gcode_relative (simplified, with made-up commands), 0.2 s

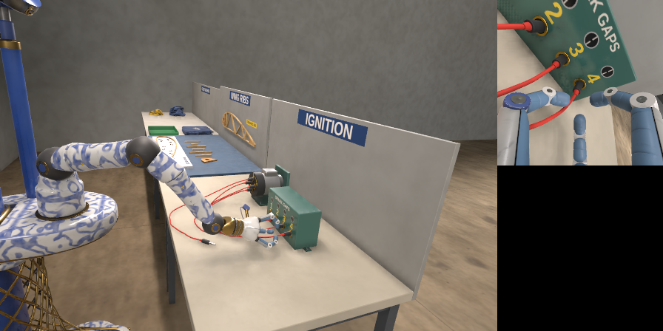R 781 -232 65, 97 -2 -26, 11 -88 46, 31, tips 0 -24 133, 21 11 132, -20 11 132. Base. Camera 308 -1091 625, 35 89 -30, 93 -35 7

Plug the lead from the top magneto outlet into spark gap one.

G91 G1 X-25.1 Y5.9 Z11.9 A0.4 B7.1 C-3.3 S30.0
M100 (middle) 1.3 -0.4 -0.3
